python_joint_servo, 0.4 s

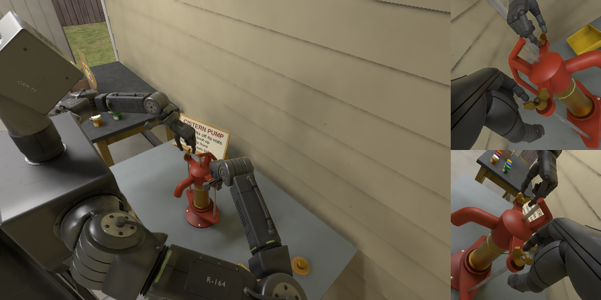R joints 57 52 -61 126 77 -58 -3, 418 -63 296, 4 13 -99, 33 93 14, 25, tips 13 13 105, 13 66 105, 5 37 62, -8 34 56, -17 32 50. L joints 51 61 -55 126 81 -56 -8, 434 126 295, 6 -12 -99, -43 89 -14, 26, tips 13 -13 105, 13 -66 106, 5 -37 63, -8 -34 55, -17 -33 50. Torso joints 804. Base. Camera 83 -470 893, 51 56 -66, 76 -65 4
right.servo_j([0.996, 0.901, -1.073, 2.202, 1.345, -1.010, -0.054])
right.gripper.move(0.025)
right.move_thumb(0.013, 0.013, 0.105)
right.move_index(0.013, 0.066, 0.105)
right.move_middle(0.005, 0.037, 0.062)
right.move_ring(-0.008, 0.034, 0.056)
right.move_little(-0.017, 0.032, 0.050)
left.servo_j([0.896, 1.067, -0.951, 2.193, 1.421, -0.974, -0.139])
left.gripper.move(0.026)
left.move_thumb(0.013, -0.013, 0.105)
left.move_index(0.013, -0.066, 0.106)
left.move_middle(0.005, -0.037, 0.063)
left.move_ring(-0.008, -0.034, 0.055)
left.move_little(-0.017, -0.033, 0.050)
torso.move(0.804)
base.move(0.000, 0.000, 0.000)

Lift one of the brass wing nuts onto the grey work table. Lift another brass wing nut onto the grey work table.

right.servo_j([1.023, 0.862, -1.067, 2.137, 1.372, -1.026, -0.086])
right.move_thumb(0.013, 0.014, 0.105)
right.move_index(0.013, 0.065, 0.105)
right.move_middle(0.005, 0.037, 0.063)
right.move_ring(-0.008, 0.035, 0.055)
right.move_little(-0.018, 0.032, 0.050)
left.servo_j([0.915, 1.041, -0.952, 2.195, 1.407, -0.995, -0.108])
left.move_little(-0.018, -0.033, 0.050)
